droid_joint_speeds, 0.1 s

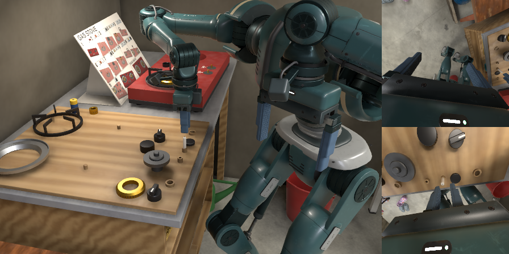R joints 91 51 -97 138 -93 85 123, 296 -158 95, -1 1 -100, -59 -81 0, 24. L joints 119 70 -89 127 -64 106 -107, 315 272 269, 0 0 -100, 22 -98 0, 110. Torso joints 351. Base. Camera 699 643 586, -41 -78 -48, -89 46 0

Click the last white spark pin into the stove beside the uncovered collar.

[-0.18, -0.10, -0.12, -0.13, -0.25, -0.10, -0.01, 0.78, 0.00, 0.00, 0.00, 0.00, 0.00, 0.00, 0.00, 0.00, 0.000, 0.000, 0.000, 0.00]
